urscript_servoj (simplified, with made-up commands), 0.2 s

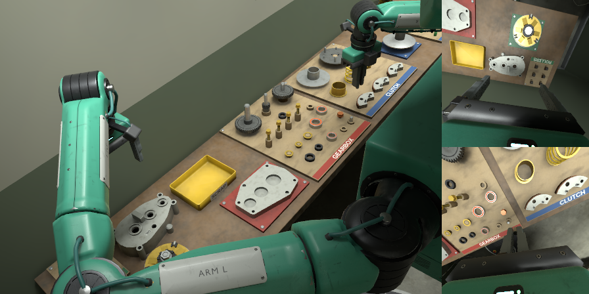R joints 53 82 -50 127 -92 96 -118, 418 -403 133, -1 0 -100, -31 -95 0, 8. L joints 94 55 -77 96 -86 106 -139, 598 347 263, 1 -1 -100, 0 100 -1, 110. Torso joints 613. Base. Camera -32 628 880, 54 -51 -67, -75 -66 -10
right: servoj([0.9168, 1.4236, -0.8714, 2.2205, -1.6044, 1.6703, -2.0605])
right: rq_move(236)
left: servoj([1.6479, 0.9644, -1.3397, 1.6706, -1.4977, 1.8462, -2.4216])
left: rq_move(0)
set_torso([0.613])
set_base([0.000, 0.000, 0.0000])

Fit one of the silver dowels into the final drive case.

right: servoj([1.0426, 1.3818, -1.0041, 2.2176, -1.6065, 1.6630, -2.0690])
right: rq_move(254)
set_base([0.000, 0.000, -0.0001])
